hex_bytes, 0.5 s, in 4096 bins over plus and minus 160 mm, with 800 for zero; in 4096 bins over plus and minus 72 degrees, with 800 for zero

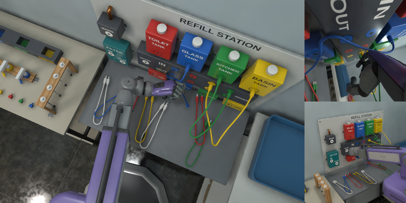R 113 1038 290, 67 62 -41, 74 -56 38, 15, tips 17 24 104, 17 71 105, 6 36 86, -9 31 78, -18 33 70. Base. Camera 2017, -1 97 25, 100 1 0

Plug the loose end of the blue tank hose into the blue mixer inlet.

AEF390BA895B67265CD82800800800800800800800800800800800800800800800800800800
